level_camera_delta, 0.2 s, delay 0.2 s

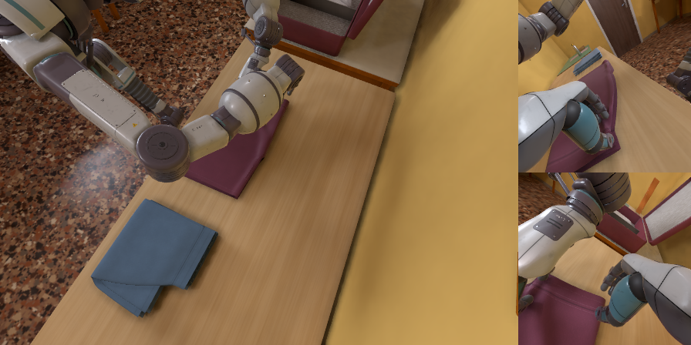R 142 828 709, -2 100 -3, 42 4 91, 36, tips 21 30 153, 30 86 154, 6 86 155. L -7 871 743, -4 99 -10, 41 11 91, 34, tips 21 -31 153, 30 -86 155, 6 -86 155. Base. Camera 1699, 5 91 40, 100 -5 0

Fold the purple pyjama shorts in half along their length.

R502509503500500500501t500500500i500500500m500500500 L509480498499500501503t500503500i500500500m500500500 B500500500
